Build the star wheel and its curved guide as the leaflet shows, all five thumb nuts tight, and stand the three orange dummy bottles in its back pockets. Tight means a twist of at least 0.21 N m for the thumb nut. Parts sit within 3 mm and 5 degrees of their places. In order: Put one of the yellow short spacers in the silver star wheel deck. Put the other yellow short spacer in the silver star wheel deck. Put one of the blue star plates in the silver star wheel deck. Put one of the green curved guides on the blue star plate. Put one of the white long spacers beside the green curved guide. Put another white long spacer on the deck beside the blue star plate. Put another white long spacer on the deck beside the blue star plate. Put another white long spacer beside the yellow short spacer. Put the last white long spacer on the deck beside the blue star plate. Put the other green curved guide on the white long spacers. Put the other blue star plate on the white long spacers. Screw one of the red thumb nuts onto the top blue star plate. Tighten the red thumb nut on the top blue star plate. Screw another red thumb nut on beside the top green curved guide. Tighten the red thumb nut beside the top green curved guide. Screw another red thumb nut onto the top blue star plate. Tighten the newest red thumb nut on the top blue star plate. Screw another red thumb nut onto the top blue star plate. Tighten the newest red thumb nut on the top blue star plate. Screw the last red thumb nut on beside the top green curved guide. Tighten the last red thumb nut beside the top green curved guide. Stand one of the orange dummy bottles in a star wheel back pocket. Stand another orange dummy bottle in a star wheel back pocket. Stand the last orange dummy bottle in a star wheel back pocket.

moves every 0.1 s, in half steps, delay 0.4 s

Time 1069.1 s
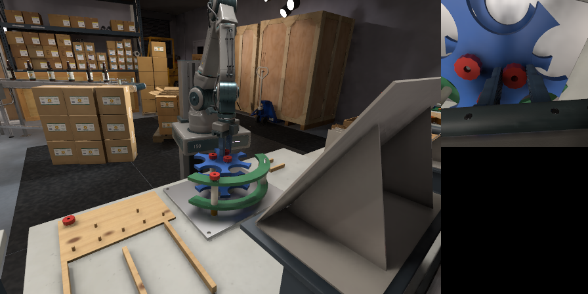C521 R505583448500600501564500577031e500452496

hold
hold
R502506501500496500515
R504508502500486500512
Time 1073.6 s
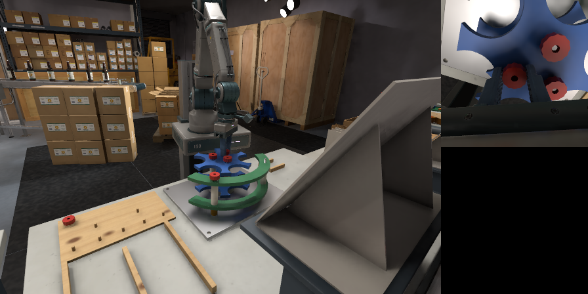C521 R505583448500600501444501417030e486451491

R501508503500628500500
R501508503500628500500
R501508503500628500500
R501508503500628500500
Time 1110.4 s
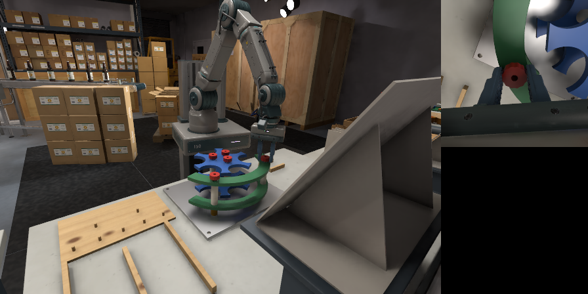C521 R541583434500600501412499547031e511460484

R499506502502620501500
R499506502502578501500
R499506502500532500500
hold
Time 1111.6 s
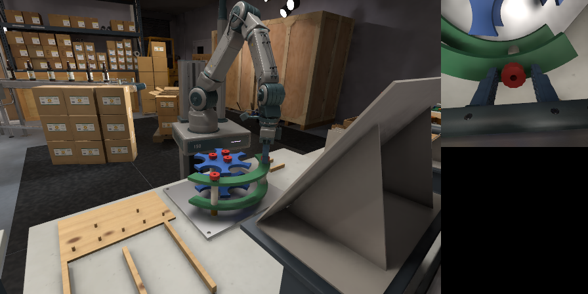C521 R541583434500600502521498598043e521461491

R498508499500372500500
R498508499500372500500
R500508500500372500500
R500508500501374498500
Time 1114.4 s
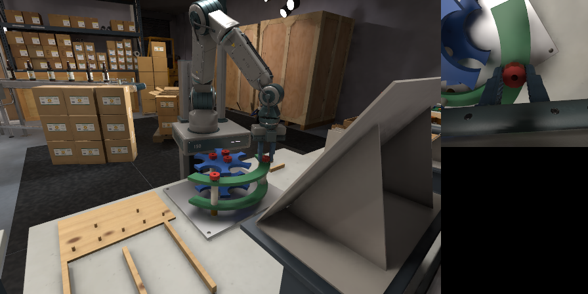C521 R541583434500600502600500497029e485464466

R500506500502630501500
R500506500502628501500
R500506500502628501500
R500506500502628501500
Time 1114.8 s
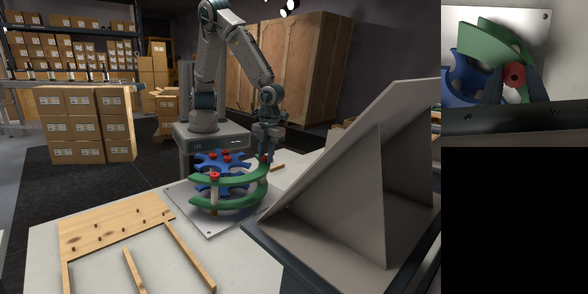C521 R541583434501600501560501420029e493461472

R500506500502628501500
R500506500502628501500
R500506500502628501500
R500506500502628501500
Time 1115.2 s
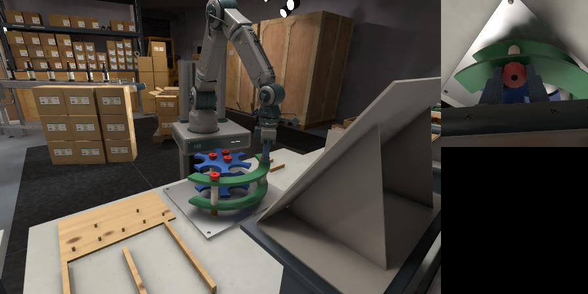C521 R541583434500600501474501403029e499460476

R500506500500628500500
R500506500500628500500
R500506500500628500500
R500506500502628501500
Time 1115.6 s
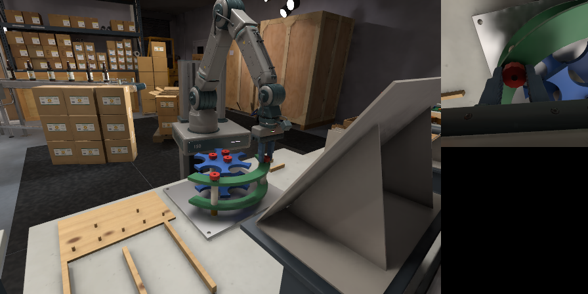C521 R541583434500600501408500460029e505459480

R500506500502628501500
R500506500502628501500
R499506502502628501500
R499506502502628501500
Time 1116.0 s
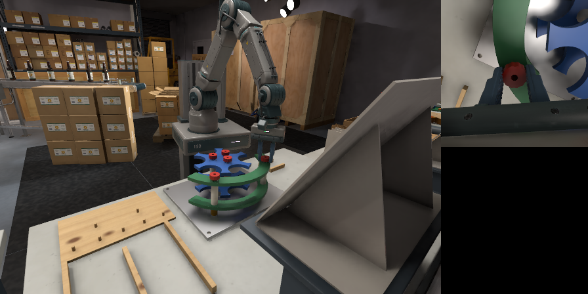C521 R541583434500600501412500547029e511460484

R499506502502620501500
R499506502502578501500
R499506502502532501500
hold
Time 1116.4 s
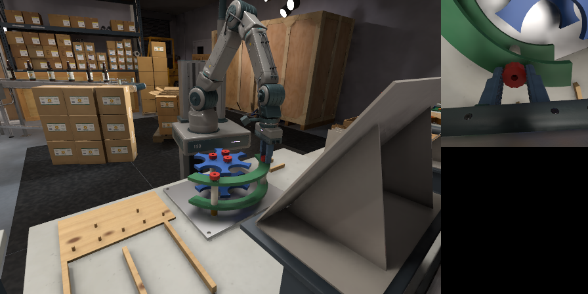C521 R541584434500600501481499598029e517461488

hold
hold
hold
R499506502502498501514
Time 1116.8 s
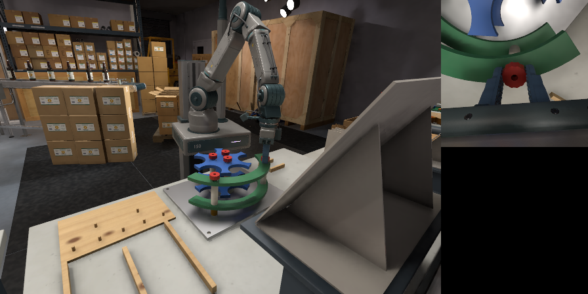C521 R541584434500600501527499596029e522462491

R499506502502488501500
R500506500500448500500
R498508499500404500500
R498508499500378500500
R498508499500372500500
R500506500501372498500
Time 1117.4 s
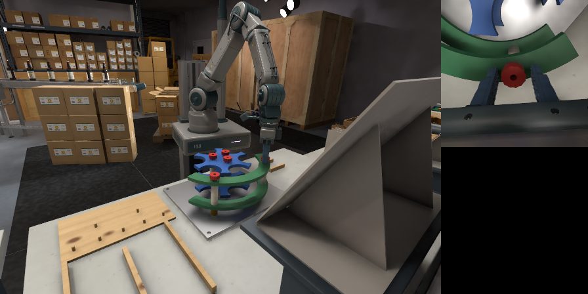C521 R541583434500600501521499598043e521462491

R500506500501374498500
R500508500500374500500
R500510500498372499500
R500508500498372499500
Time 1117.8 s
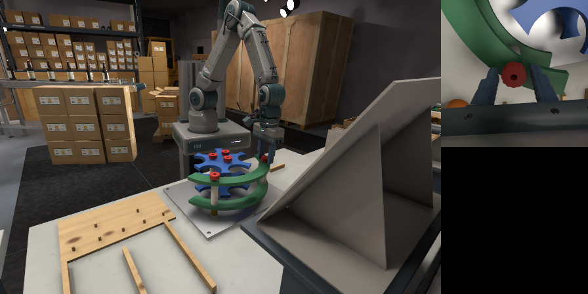C521 R541583434500600501442499581043e516460488

R498508499500374500500
R498508499500374500500
R500508500500374500500
R500508500500372500500
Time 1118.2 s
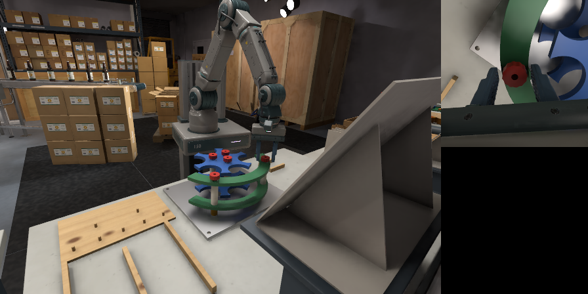C521 R541583434500600501400500505043e510460484

R500508500500372500500
R500508500500374500500
R500508500500374500500
R500508500500374500500
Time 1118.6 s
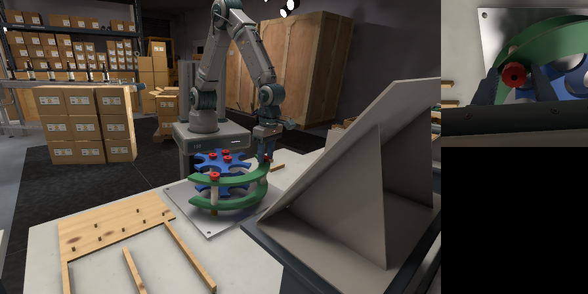C521 R541583434500600501433501426043e504459480

R498508499500372500500
R498508499500372500500
R500508500500374500500
R500508500501374498500
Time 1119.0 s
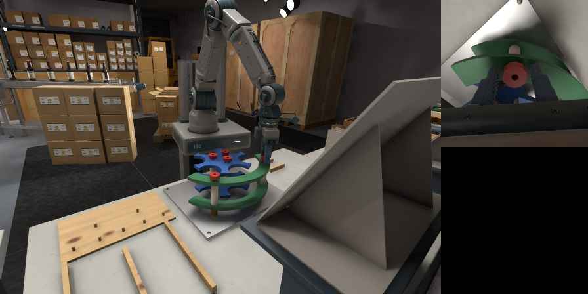C521 R541583434500600501515501401043e498460475

R500508500501374498500
R498510499500372500500
R500510500498380499460
R500508500500420500460
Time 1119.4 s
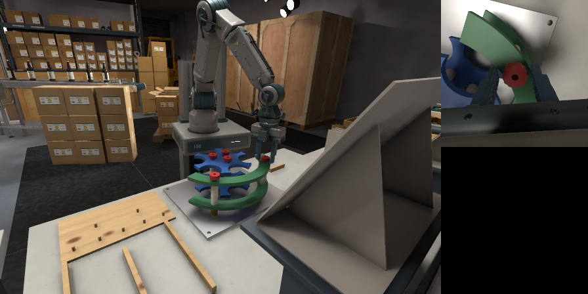C521 R541583434500600501586501450043e492462470

R500508500500474500460
R498508499500542500500
R498508499500596500500
R498506499500624500500
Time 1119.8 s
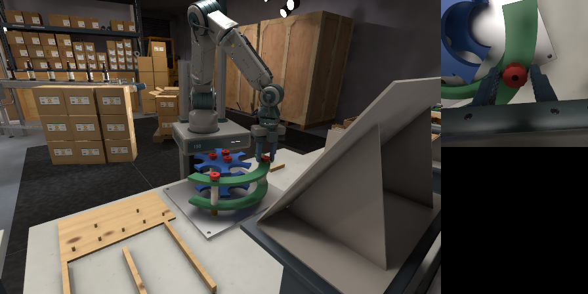C521 R541583434500600501595499532031e484465465

R500506500500630500500
R500506500500630500500
R500506500500630500500
R500506500500628500500
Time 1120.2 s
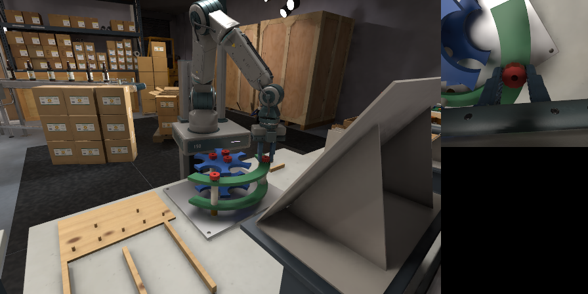C521 R541583434500600501600500497030e486464466

R500506500500628500500
R500506500502628501500
R500506500502628501500
R500506500502628501500
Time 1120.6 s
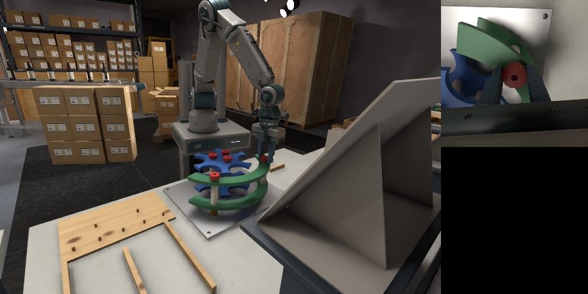C521 R541584434500600501559501419030e493462471

R500506500502628501500
R500506500502628501500
R500506500500628500500
R500506500500628500500
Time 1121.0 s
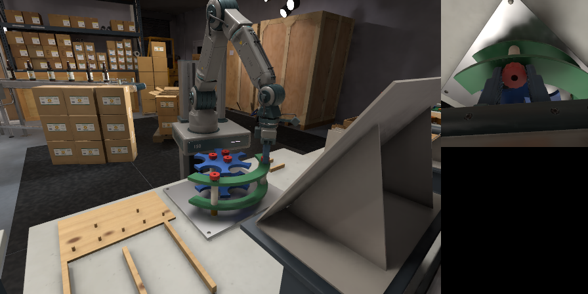C521 R541584434500600501474501403030e499460476

R500506500500628500500
R500506500500628500500
R500506500500628500500
R500506500502628501500
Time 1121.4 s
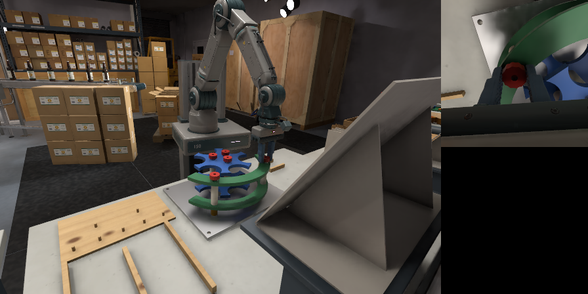C521 R541584434500600501408501460030e505460480

R499506502502628501500
R499506502502628501500
R499506502502628501500
R499506502502628501500
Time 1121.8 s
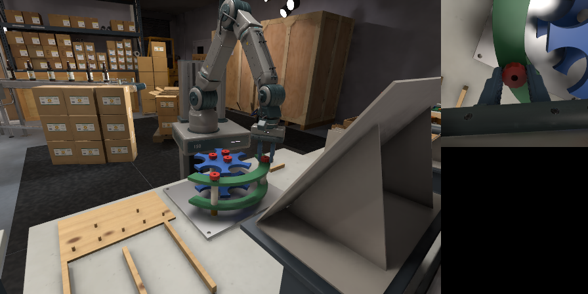C521 R541584434500600501412500547030e511460484

R499506502502620501500
R499506502502578501500
R499506502502532501500
hold
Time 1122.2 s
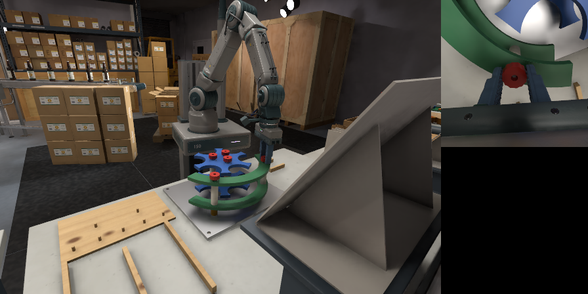C521 R541584434501600501482499598030e517461488

hold
R499506502500498500515
R499506502500488500513
R500506500500446500500
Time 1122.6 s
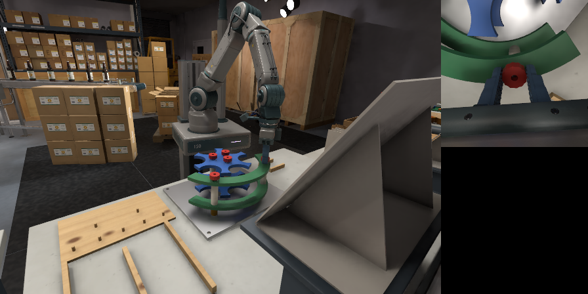C521 R541584434500600501528499596030e522462491

R500508500500402500500
R498508499500378500500
R498508499500374500500
R501508498500374500500
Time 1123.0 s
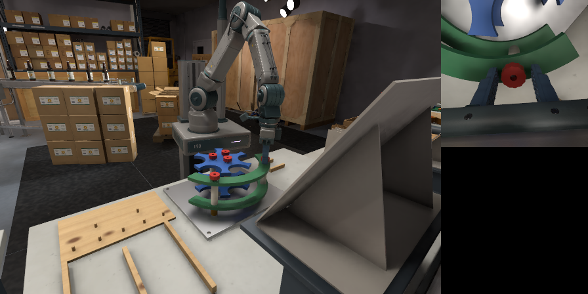C521 R541584434500600501522499598043e521462491

R501508498500372500500
R500506500500372500500
R498506499501374498500
R498508499501374498500
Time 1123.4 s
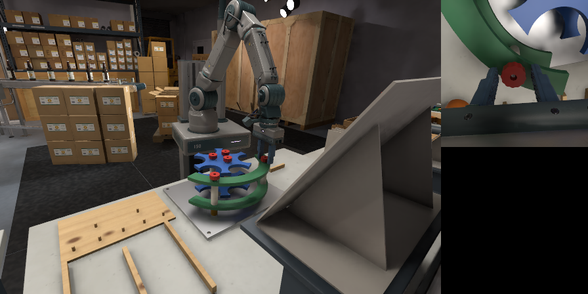C521 R541584434500600501442499581043e516460487

R500508500500374500500
R500508500498372499500
R500508500498372499500
R498508499500374500500
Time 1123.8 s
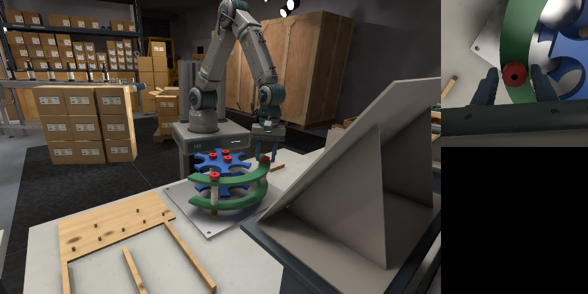C521 R541583434500600502400500506043e510460483

R499508502500374500500
R500508500500372500500
R500510500500372500500
R500510500500374500500
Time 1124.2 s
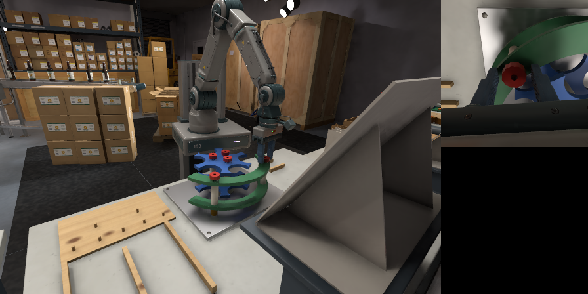C521 R541583434500600501433501426043e504460479

R500508500500374500500
R498508499500374500500
R498508499500372500500
R500508500500372500500
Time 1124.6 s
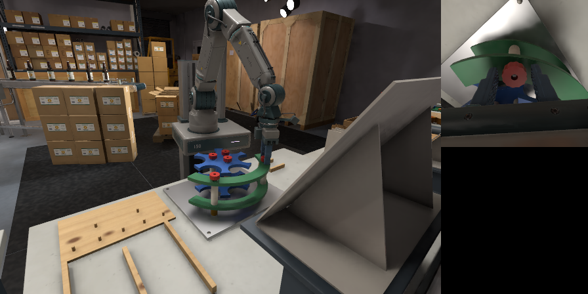C521 R541584434500600502515501401043e498460475

R500508500501374498500
R500508500501374498500
R500508500499382497460
R500508500498420499460
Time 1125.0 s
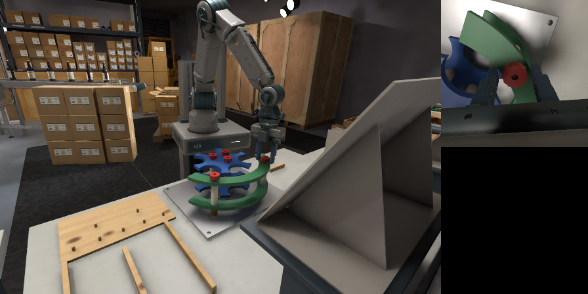C521 R540584434500600501587501450043e492462470

R500508500500464500460
R498508499500492500490
R498508499500500500490
R498508499500500500490
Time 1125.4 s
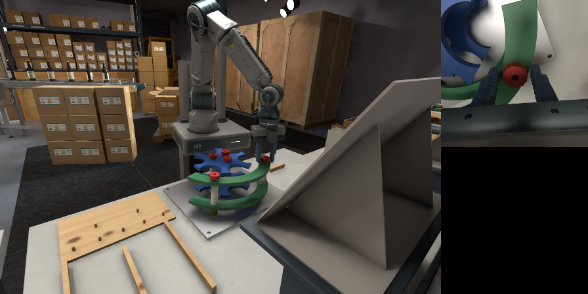C521 R541583434501600501595499531031e484465465

hold
hold
hold
hold
R498508499500552500500
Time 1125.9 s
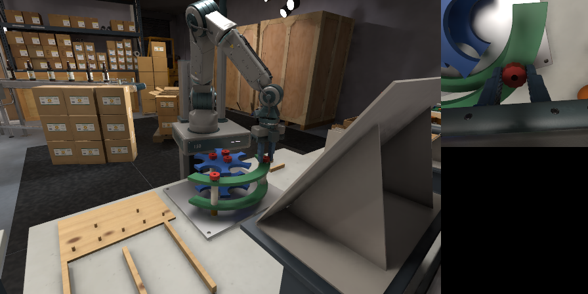C521 R541583434501600501592499539031e483466464

R498508499500602500500
R498508499502628501500
R498508499502628501500
R498508499500628500500
R498508499499630502500
R500508500501630503500
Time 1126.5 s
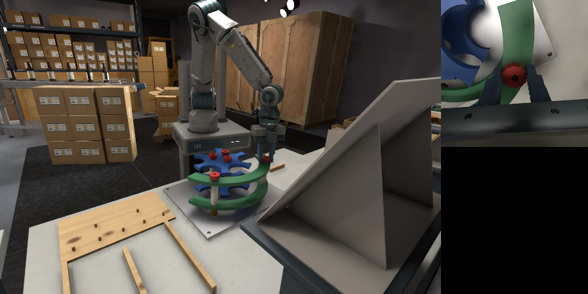C521 R541584434501600501600499507031e486464466

R500508500502628501500
R500508500502628501500
R500508500502628501500
R500508500502628501500
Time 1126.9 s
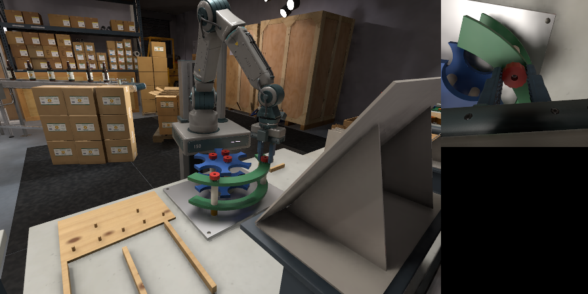C521 R541584434501600501568500427031e493462471

R500508500502628501500
R500508500502628501500
R500508500502624501500
R500506500502604501500
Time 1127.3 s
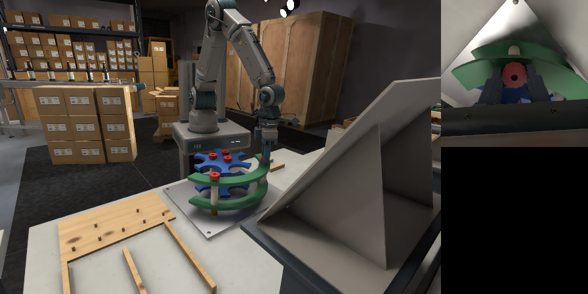C521 R541584434501600501485501401031e499460476

R500506500502580501500
R500506500500566500500
R500506500500564500500
R500506500500564500500
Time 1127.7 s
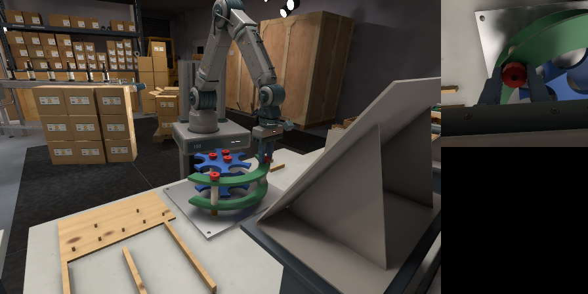C521 R541584434500600501414501449031e506460480

R500506500500562500500
R500506500500562500500
R500506500500564500500
R500506500500564500500
